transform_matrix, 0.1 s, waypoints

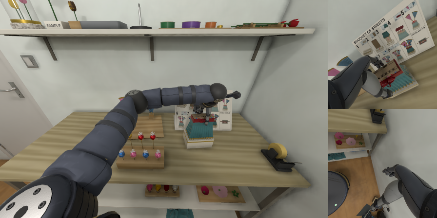R 331 -380 166, -41 11 -91, 88 -24 -42, 96, tips 15 -12 123, 21 106 124, 4 106 125, -13 107 122, -28 104 102. L 657 148 207, 3 -4 -100, -78 -62 0, 80, tips 15 1 124, 24 -94 125, 6 -94 125, -10 -40 66, -21 -39 60. Base. Head 34 32. Camera 125 50 567, 70 48 -52, 56 -83 0
right matrix: 0.260 0.876 -0.407 0.331 0.966 -0.237 0.107 -0.380 -0.003 -0.421 -0.907 0.166; gripper: 0.096; thumb: 0.015 -0.012 0.123; index: 0.021 0.106 0.124; middle: 0.004 0.106 0.125; ring: -0.013 0.107 0.122; little: -0.028 0.104 0.102
left matrix: 0.622 -0.782 0.027 0.657 -0.781 -0.623 -0.040 0.148 0.048 0.004 -0.999 0.207; gripper: 0.080; thumb: 0.015 0.001 0.124; index: 0.024 -0.094 0.125; middle: 0.006 -0.094 0.125; ring: -0.010 -0.040 0.066; little: -0.021 -0.039 0.060
base: 0.000 0.000 0.000
head: 0.596 0.551

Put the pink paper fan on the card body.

left matrix: 0.621 -0.784 0.018 0.657 -0.783 -0.621 -0.033 0.150 0.037 0.007 -0.999 0.218; middle: 0.006 -0.095 0.125
base: 0.000 0.000 0.001
head: 0.594 0.551
